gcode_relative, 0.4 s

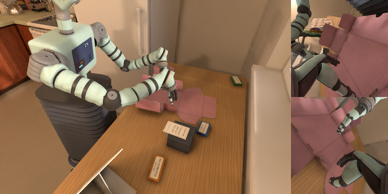R 591 22 875, 24 -24 -94, 14 97 -21, 41, tips 13 14 105, 18 65 105, 3 69 105. L 515 211 853, 36 0 -93, 4 100 1, 81, tips 13 11 103, 17 -86 105, 3 -89 105. Base. Camera 621 -710 1497, -20 75 -63, 97 24 -2

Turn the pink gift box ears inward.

T1 G91 G1 X1.6 Y0.0 Z-30.2 A-0.5 B0.1 C0.0 S25.9
T1 M100 (thumb) -0.1 0.5 0.1
T1 M100 (index) 0.0 -2.3 0.1
T1 M100 (middle) 0.0 -4.8 0.1
T2 G91 G1 X13.3 Y-40.2 Z-55.5 A-1.0 B-5.6 C-2.5 S80.6
